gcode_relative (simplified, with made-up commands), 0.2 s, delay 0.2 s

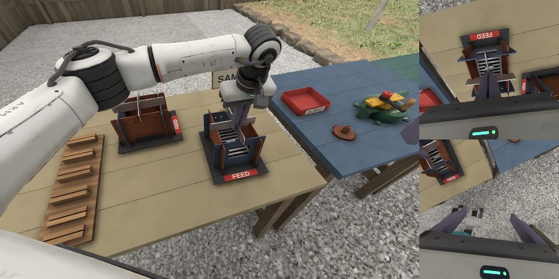R 394 -286 1170, 0 0 -100, 0 -100 0, 128. L 569 45 965, 18 10 -98, -48 88 0, 2. Head 15 48. Camera 146 20 1354, 65 17 -74, 26 -97 0

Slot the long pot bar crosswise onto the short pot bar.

T2 G91 G1 X0.2 Y0.4 Z-2.4 A0.0 B0.0 C0.0 S0.0
